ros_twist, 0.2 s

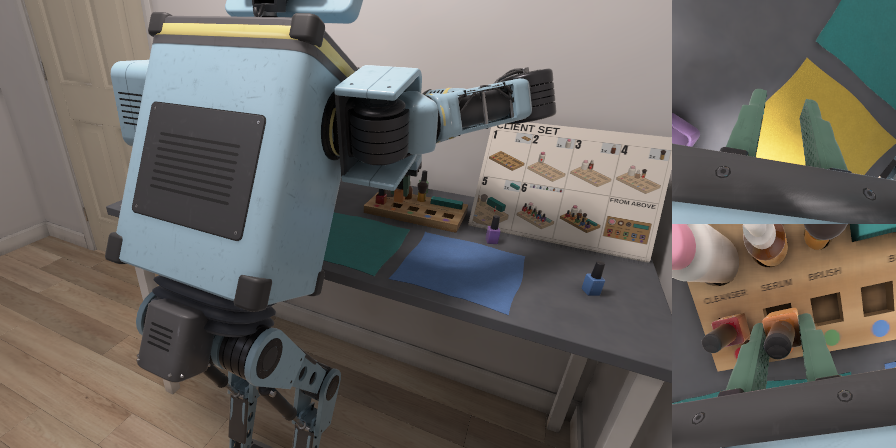R 446 -182 875, 29 0 -96, 0 -100 0, 26. L 367 125 995, 16 -36 -92, -91 -41 0, 31. Base. Camera -608 -497 1314, 80 39 -45, 44 -90 1

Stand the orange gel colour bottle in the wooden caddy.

right_twist: {linear: {x: 0.006, y: 0.027, z: -0.042}, angular: {x: 0.00, y: 0.00, z: 0.00}}
right_gripper: {position: 0.020}
left_twist: {linear: {x: 0.000, y: 0.000, z: 0.000}, angular: {x: 0.00, y: 0.00, z: 0.00}}
left_gripper: {position: 0.031}
cmd_vel: {linear: {x: 0.000, y: 0.000}, angular: {z: 0.00}}
